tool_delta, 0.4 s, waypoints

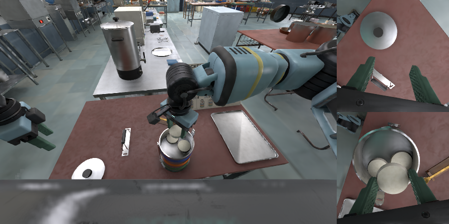R 31 360 227, 0 100 1, -74 0 68, 53. L -399 340 179, 0 100 0, -64 0 77, 60. Base. Head 0 49. Camera 587, 0 75 66, 100 0 0

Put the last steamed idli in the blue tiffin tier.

R546487516500501500498 L500500500 B500500500 E500499
